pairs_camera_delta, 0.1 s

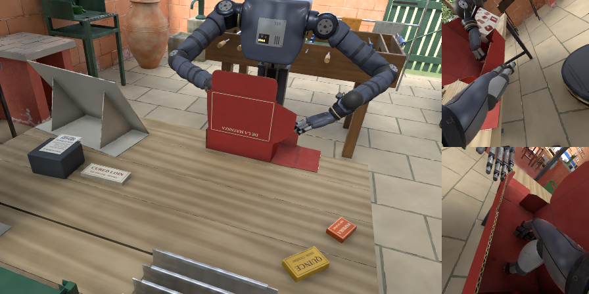R 59 -32 1261, -5 86 51, 82 33 -48, 68, tips 15 4 124, 21 87 125, 4 87 125, -13 89 122, -27 90 109. L 362 -31 1302, -12 85 52, 99 15 -1, 29, tips 56 -104 74, 27 -143 97, 4 -154 102, -18 -145 97, -39 -123 85. Base. Camera 1422, 5 -85 -52

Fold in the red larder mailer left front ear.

R: position x=-2 y=+7 z=+5 rotation rx=+0.4 ry=+0.1 rz=+0.2 grip=-2 thumb thumb_x=+1 thumb_y=+2 thumb_z=+0 index index_x=+0 index_y=+0 index_z=+0 middle middle_x=+0 middle_y=+1 middle_z=+1 ring ring_x=+0 ring_y=+0 ring_z=+0 little little_x=+0 little_y=+0 little_z=+0 | L: position x=-5 y=+6 z=-41 rotation rx=-2.2 ry=+5.1 rz=-1.9 grip=-1 thumb thumb_x=+0 thumb_y=+0 thumb_z=+0 index index_x=+0 index_y=+0 index_z=+0 middle middle_x=+0 middle_y=+0 middle_z=+0 ring ring_x=+0 ring_y=+0 ring_z=-1 little little_x=-1 little_y=+0 little_z=+0 | base forward=+0 left=+0 turn_left=+0.0
